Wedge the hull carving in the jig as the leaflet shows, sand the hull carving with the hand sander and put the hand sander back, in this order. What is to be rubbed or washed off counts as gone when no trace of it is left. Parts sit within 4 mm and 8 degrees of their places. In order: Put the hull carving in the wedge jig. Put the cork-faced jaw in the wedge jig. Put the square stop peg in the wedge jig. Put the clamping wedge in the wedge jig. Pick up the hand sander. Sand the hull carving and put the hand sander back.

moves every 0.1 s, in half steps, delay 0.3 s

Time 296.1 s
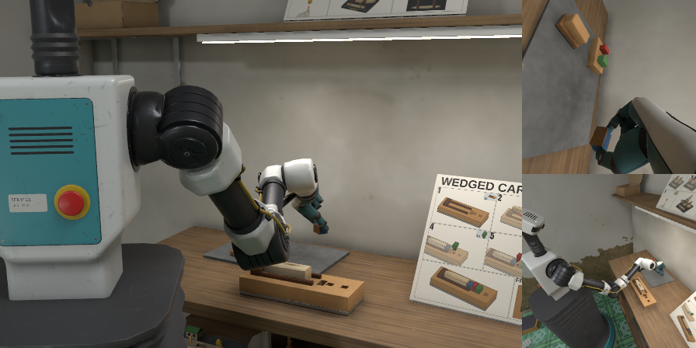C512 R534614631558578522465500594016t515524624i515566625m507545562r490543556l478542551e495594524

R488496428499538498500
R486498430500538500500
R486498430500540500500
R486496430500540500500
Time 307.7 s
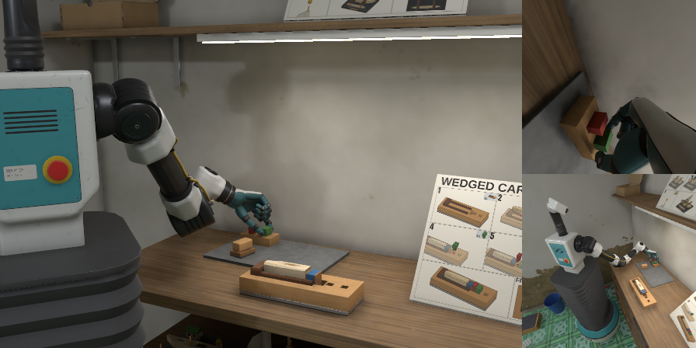C512 R500630674561570462553500585022t515520624i515572625m506544574r490540566l478539560e456593592

Rt500504499i501495499m500500499r500500499
Rt500510498i501490498m500500497r500500497l501500497
Rt501514497i502486496
Rm500500497r500500497
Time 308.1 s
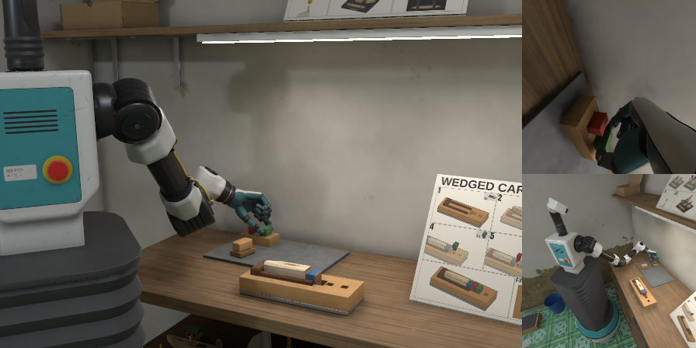C512 R500630675561570462553500585018t515523624i515569625m506544575r490540566l478539560e456593592

R500492498t501514497i502486496m500500497r500500497l501500497
R500486498m500500497r500500497
R498474499m500500497r500500497
R497462497m500500497r500500497l500500498
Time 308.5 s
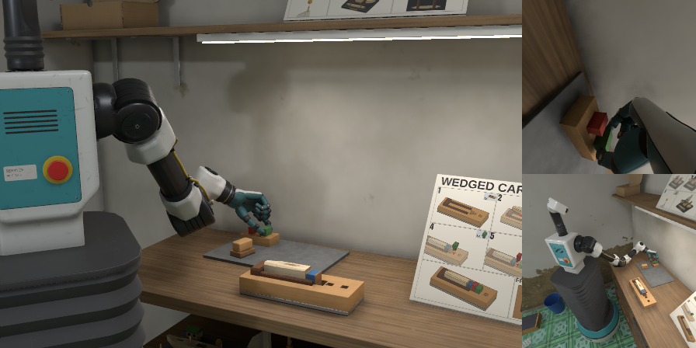C512 R500630675561570462553500585016t515525624i516567625m506544571r490540563l479539557e456593592

R499450496
R499438496m500500497r500501498l500501498
R500428498
R500414498
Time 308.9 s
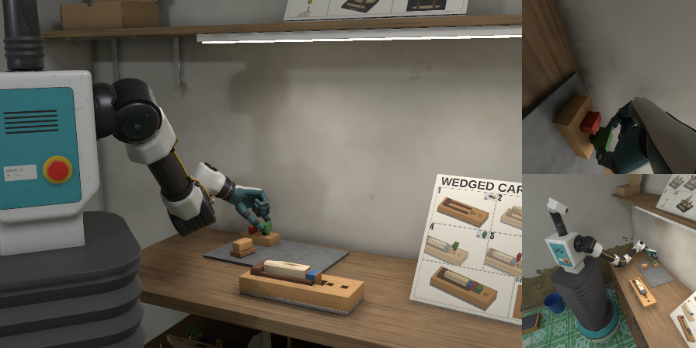C512 R500625675561570462553500585015t515525624i515567625m506544567r491540559l479539554e457593592

R500426498m500501498r499501499l500501499
R497456497
hold
Rr500501499l500501499
